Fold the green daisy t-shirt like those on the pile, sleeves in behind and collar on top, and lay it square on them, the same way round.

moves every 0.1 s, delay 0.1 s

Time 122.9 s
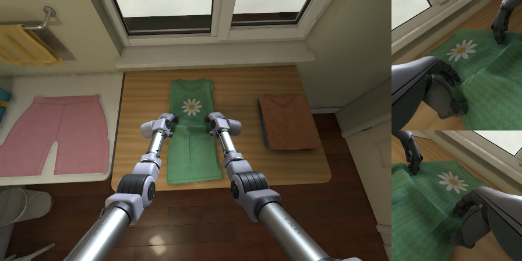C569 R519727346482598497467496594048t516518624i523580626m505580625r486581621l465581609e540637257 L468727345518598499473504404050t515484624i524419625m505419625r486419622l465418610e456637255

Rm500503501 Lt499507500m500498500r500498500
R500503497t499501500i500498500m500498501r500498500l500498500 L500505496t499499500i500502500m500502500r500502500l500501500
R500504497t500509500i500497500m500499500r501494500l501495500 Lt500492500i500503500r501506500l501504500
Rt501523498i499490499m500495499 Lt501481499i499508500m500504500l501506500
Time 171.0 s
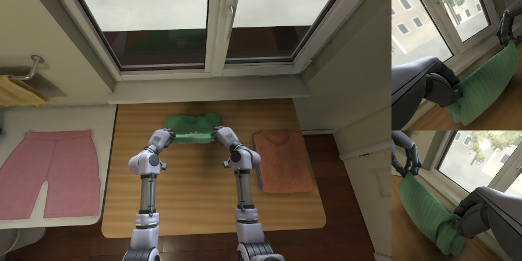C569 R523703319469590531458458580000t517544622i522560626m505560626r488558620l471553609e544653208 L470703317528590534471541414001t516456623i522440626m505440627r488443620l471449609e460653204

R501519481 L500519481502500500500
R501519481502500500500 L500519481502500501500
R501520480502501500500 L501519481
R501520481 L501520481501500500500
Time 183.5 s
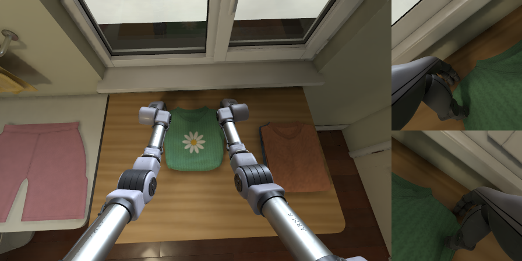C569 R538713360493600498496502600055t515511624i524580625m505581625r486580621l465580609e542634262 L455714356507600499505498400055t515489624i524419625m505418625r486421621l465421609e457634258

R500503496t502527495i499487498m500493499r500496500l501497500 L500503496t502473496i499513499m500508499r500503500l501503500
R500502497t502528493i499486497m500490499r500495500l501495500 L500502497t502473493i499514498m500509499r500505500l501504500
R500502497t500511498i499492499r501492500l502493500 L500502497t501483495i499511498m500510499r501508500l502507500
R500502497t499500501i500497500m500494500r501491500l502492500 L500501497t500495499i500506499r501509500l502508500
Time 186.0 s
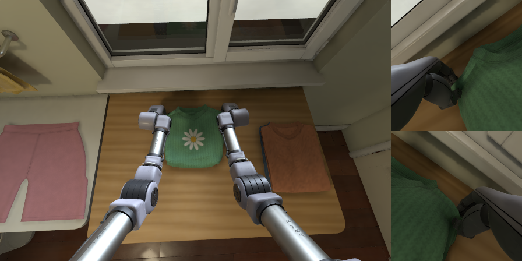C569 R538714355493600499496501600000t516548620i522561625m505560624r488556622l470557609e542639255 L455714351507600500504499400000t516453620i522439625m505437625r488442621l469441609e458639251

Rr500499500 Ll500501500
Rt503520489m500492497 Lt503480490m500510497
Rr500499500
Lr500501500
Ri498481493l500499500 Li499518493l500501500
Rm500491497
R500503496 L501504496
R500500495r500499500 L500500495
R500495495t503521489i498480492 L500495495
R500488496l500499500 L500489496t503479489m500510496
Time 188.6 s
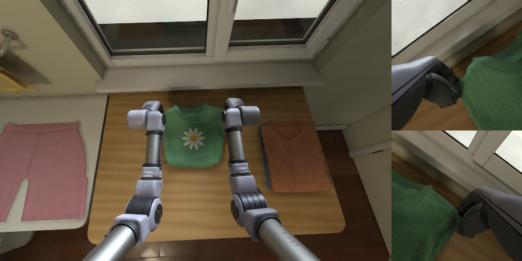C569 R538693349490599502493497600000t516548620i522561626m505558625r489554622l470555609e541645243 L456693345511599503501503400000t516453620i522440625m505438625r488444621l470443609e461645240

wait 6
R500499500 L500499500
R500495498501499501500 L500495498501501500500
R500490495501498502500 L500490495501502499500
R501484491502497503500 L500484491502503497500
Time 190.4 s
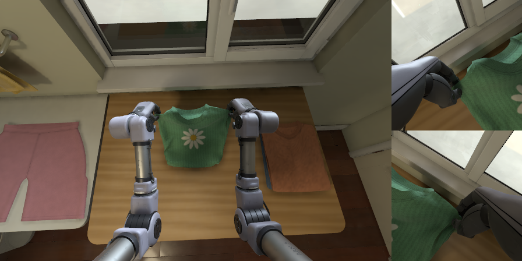C569 R539675338480598508483488598000t516548620i522561626m505558625r489554622l470555609e543649233 L456675334519598510491512401000t516453620i522440625m505438625r488444621l470443609e460649229

R501481482502496503500 L500481483503503497500
R501481482503496503500 L500482481502504498500
R501483481503497502500 L500482481502504498500
R501486484502497502500 L501486484502503498500
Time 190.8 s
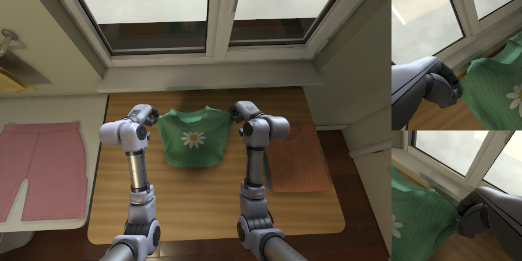C569 R539666330475596512478483596000t516548620i522561626m505558625r489554622l470555609e546651227 L457666326523596513486517402000t516453620i522440625m505438625r488444621l470443609e460651224

R500490489 L500490489501502499500
R501494495 L500495495
L500498498
R500500500
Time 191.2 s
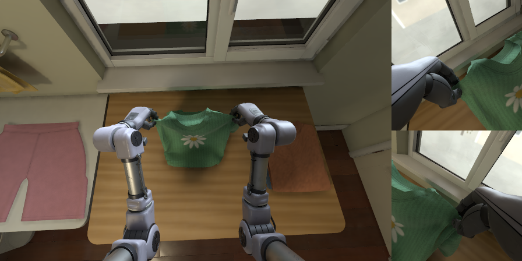C569 R539662325474596512476481595000t516548620i522561626m505558625r489554622l470555609e547652224 L457663322525596514484518403000t516453620i522440625m505438625r488444621l470443609e459651220

hold
hold
B498500500
B491500500
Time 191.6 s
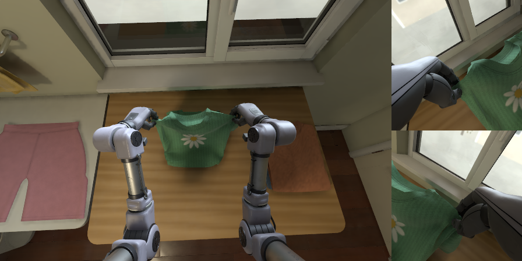C569 R539662325474596512476482595000t516548620i522561626m505558625r489554622l470555609e547652224 L457662321525596514484518403000t516453620i522440625m505438625r488444621l470443609e459651220

B480500500
B467499500
L500501498 B456499500
L500501499501500500500 B446498500
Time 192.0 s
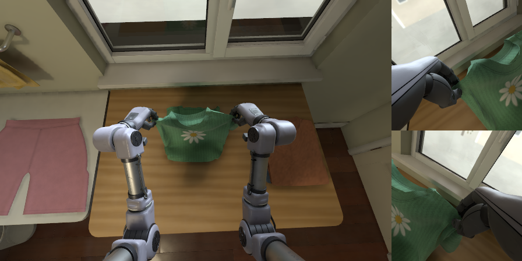C569 R539662326474596512476482595000t516548620i522561626m505558625r489554622l470555609e546652226 L457662322525596514484518403000t516453620i522440625m505438625r488444621l470443609e459651222

B440498500
B435498500
B433499500
B432498500
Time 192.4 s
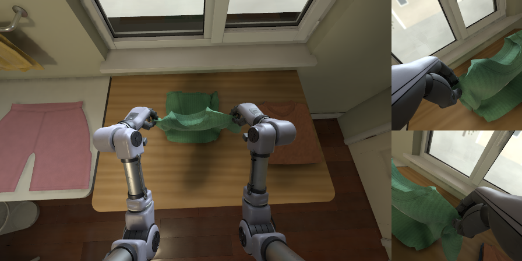C569 R539662326474596512476482595000t516548620i522561626m505558625r489554622l470555609e546652228 L457663322525596515484519403000t516453620i522440625m505438625r488444621l470443609e459651224

B436498500
B441498500
B449499500
B458499500
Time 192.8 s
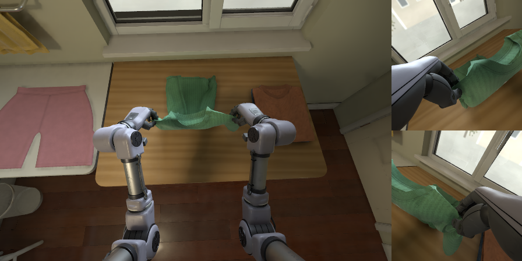C569 R539663325474596512476482595000t516548620i522561626m505558625r489554622l470555609e546652227 L457663321525596514484519403000t516453620i522440625m505438625r488444621l470443609e459651223

B467499500
B479499500
hold
hold
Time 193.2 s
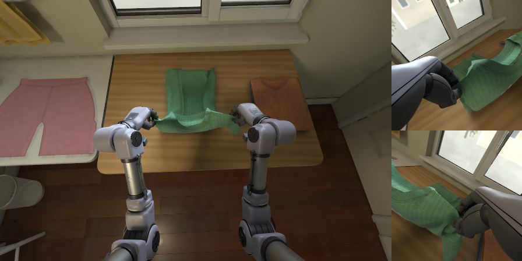C569 R539662325474596512476482595000t516548620i522561626m505558625r489554622l470555609e547652224 L457663322525596515484519403000t516453620i522440625m505438625r488444621l470443609e459651220

hold
L500499500
hold
hold
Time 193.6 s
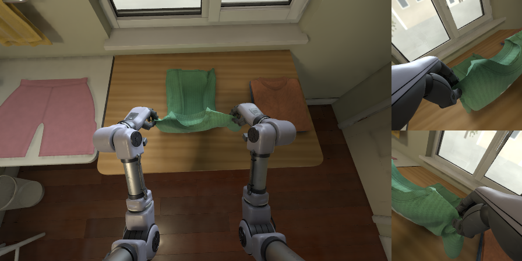C569 R539662326474596512476482595000t516548620i522561626m505558625r489554622l470555609e547652224 L457662322525596515484519403000t516453620i522440625m505438625r488444621l470443609e459651220

hold
hold
hold
hold
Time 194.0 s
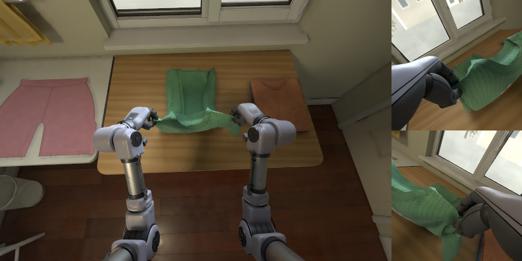C569 R539662326474596512476482595000t516548620i522561626m505558625r489554622l470555609e547652224 L457662322525596515484519403000t516453620i522440625m505438625r488444621l470443609e459651220

hold
hold
hold
hold
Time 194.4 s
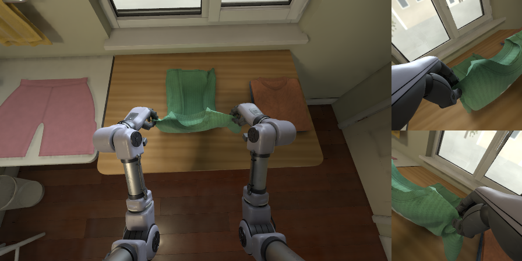C569 R539662326474596512476482595000t516548620i522561626m505558625r489554622l470555609e547652224 L457662322525596515484519403000t516453620i522440625m505438625r488444621l470443609e459651220

hold
hold
hold
hold
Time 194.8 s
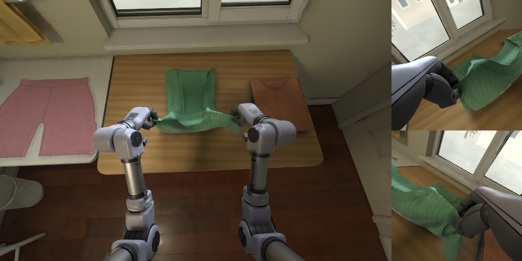C569 R539662326474596512476482595000t516548620i522561626m505558625r489554622l470555609e547652224 L457662322525596515484519403000t516453620i522440625m505438625r488444621l470443609e459651220

hold
R500503496501500500500 L500503497501500500500
R500507492503499501500 L499507492503501499500
R500512487504499502500 L499512486504501499500
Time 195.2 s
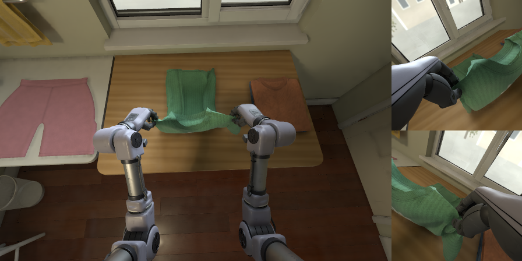C569 R539663325474596513476480595000t516548620i522561626m505558625r489554622l470555609e547652223 L457663321525596516484520403000t516453620i522440625m505438625r488444621l470443609e459651219

R501516484505499502500 L499516484505501499500
R501517483506499501500 L499517483505501498500
R501518482506499501500i498479492 L499518483505501498500
R500518483505499501500 L499518483505501499500
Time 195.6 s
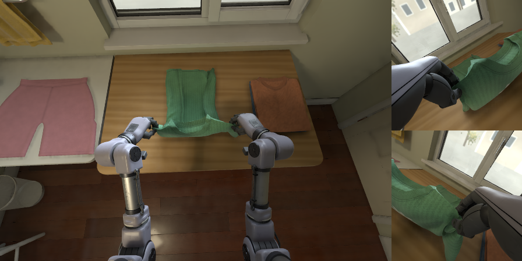C569 R539669319471594520475473593000t516548620i522561626m505558625r489554622l470555609e549653212 L456669315527594522483527405000t516453620i522440625m505438625r488444621l470443609e457653208

R501518484505499501500 L501518484505501499500
R501517484505500501500t503522488r500499500 L500518484505500500500
R500517484505500501500 L500517484505500500500
R500518484505500500500 L501518484505500500500
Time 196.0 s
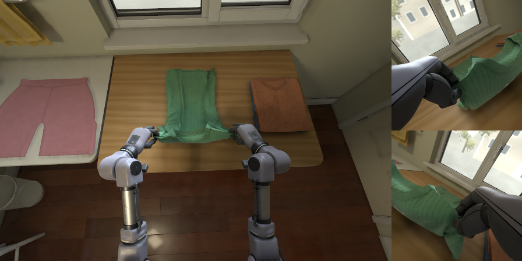C569 R540677312470592526475466591000t516548620i522561626m505558625r489553622l470555609e551653200 L456677308528592528482534408000t516453620i522440625m505438625r488444621l470443609e455653196

R501519484505500500500l500499500 L501519484505500501500
R501518484504500500500 L501518484505500501500
R501519484504500500500m500490496 L501518484504500500500
R500519485504501499500 L500519485504499501500
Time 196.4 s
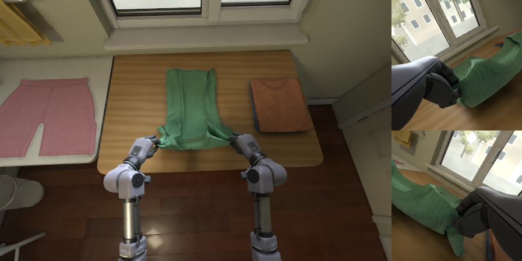C569 R540684305470590532475460588000t516548620i522561626m505558625r489553622l471554609e552652190 L457684302527590535482540410000t516453620i522440625m505438625r488444621l470443609e455651186

R500518485504501499500 L500518485504499501500
R501518485504500499500 L501518485504500501500
R501519485503500499500i498478491 L501519485503500501500
R501519485503501499500 L501520485503499501500
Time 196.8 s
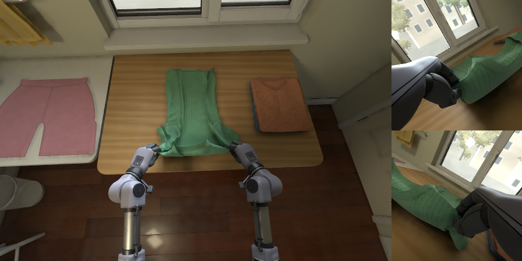C569 R540692299471588538475455586000t516548620i522561626m505558625r489553622l471554609e553649182 L457692295526588540482545413000t516453620i522440625m505438625r488444621l470443609e454649178

R500519486503501499500 L501519486503499501500
R500519486503501498500 L501519486503499502500
R500519486502502498500 L501518486502498502500
R501519485502502499500 L501519485502498502500
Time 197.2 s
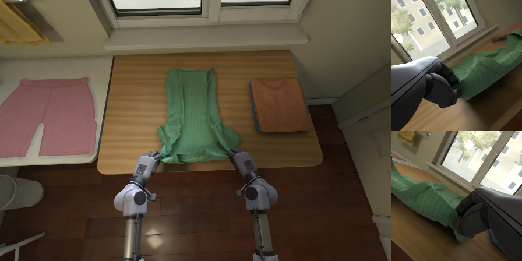C569 R540700294474587542475452584000t516548620i522561626m505558625r489553622l471554609e554648177 L457700290523587544482548414000t516453620i522440625m505438625r488444621l470443609e454647173

R501518484503502499500 L501518485503498502500
R501517484503501498500 L501517484503499501500
R500516484502501498500 L500516484502499501500
R500513486502500499500 L500513486502500501500
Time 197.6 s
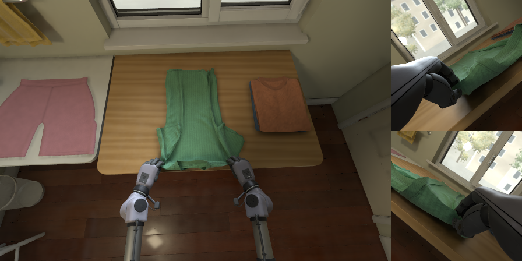C569 R541708287477586546476449583000t516548620i522561626m505558625r489553622l471554609e555646172 L458708283520586548483551416000t516453620i522440625m505438625r488444621l470443609e453645168

R500509489502500500500 L501509490502500501500
R501505495 L501505494
R500502498500500500500
R500500500
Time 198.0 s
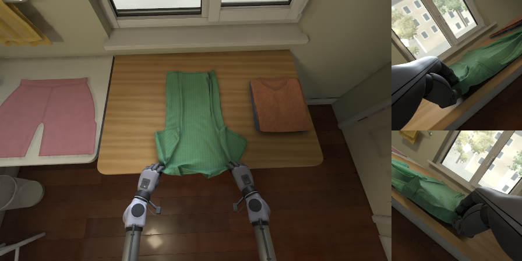C569 R541711284477585548476447582000t516548620i522561626m505558625r489553622l471554609e557644170 L458711280519585550483552417000t516453620i522440625m505438625r488444621l470443609e451644165

hold
hold
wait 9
R500500499 L500500499
R500500497t502516492i499482493m500492496r500501500l500501500 L500500497t502485493i499514495m500508497r500499500l500499500
